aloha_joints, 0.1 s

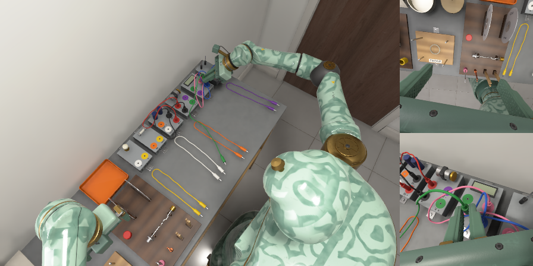R joints 93 60 -87 81 -87 51 -43, 663 -323 109, 53 46 -71, 66 -75 1, 10. L joints -4 125 37 111 164 -112 75, 416 329 314, 0 0 -100, 0 -100 0, 110. Torso joints 238. Base. Camera 215 219 974, 30 -34 -89, -74 -67 0
[-0.076, 2.183, 0.650, 1.932, 2.857, -1.960, 1.305, 1.00, 1.624, 1.044, -1.515, 1.420, -1.524, 0.886, -0.748, 0.09, 0.238, 0.000, 0.000, 0.000]

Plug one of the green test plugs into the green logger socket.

[-0.076, 2.183, 0.650, 1.932, 2.857, -1.960, 1.305, 1.00, 1.622, 1.046, -1.514, 1.422, -1.522, 0.886, -0.749, 0.00, 0.238, 0.000, 0.000, 0.000]
